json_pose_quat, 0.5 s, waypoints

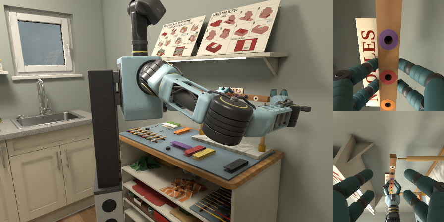R 570 -179 1213, 56 83 0, 0 0 -100, 45, tips 19 -31 131, 19 31 131, -19 31 131, -19 -31 131. L 590 213 1194, 90 44 1, 1 2 -100, 21, tips 19 18 130, 19 -19 130, -19 -19 130, -19 18 131. Base. Camera -85 -911 1368, 25 95 -20, 96 -26 -2
{"right": {"position": [0.570, -0.179, 1.213], "rotation": [0.677, -0.676, 0.206, -0.204], "gripper": 0.045, "thumb": [0.019, -0.031, 0.131], "index": [0.019, 0.031, 0.131], "middle": [-0.019, 0.031, 0.131], "ring": [-0.019, -0.031, 0.131]}, "left": {"position": [0.590, 0.213, 1.194], "rotation": [0.607, -0.594, 0.374, -0.373], "gripper": 0.021, "thumb": [0.019, 0.018, 0.130], "index": [0.019, -0.019, 0.130], "middle": [-0.019, -0.019, 0.130], "ring": [-0.019, 0.018, 0.131]}, "base": [0.000, 0.000, 0.000]}

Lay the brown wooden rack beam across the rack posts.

{"right": {"position": [0.569, -0.179, 1.213], "rotation": [0.677, -0.677, 0.206, -0.204], "gripper": 0.046}, "left": {"position": [0.590, 0.213, 1.186], "gripper": 0.006, "thumb": [0.019, -0.012, 0.115], "index": [0.019, 0.025, 0.096], "middle": [-0.019, 0.025, 0.098], "ring": [-0.019, -0.026, 0.098]}}
